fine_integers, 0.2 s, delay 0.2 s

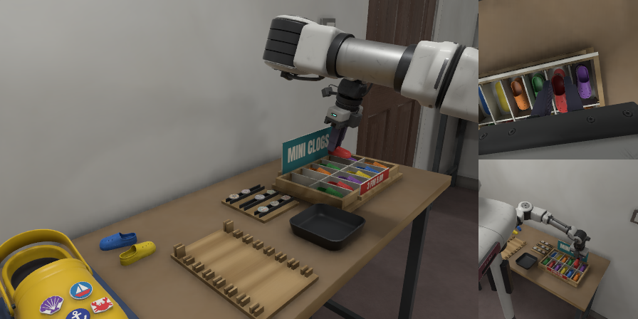R 558 -468 79, 23 -9 -97, -37 -93 0, 21. Base. Camera 403 514 385, 40 -85 -33, -91 -41 -3
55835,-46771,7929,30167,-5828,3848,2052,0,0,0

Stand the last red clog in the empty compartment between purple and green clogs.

55834,-46788,7141,30129,-5862,3851,0,-21,0,-1
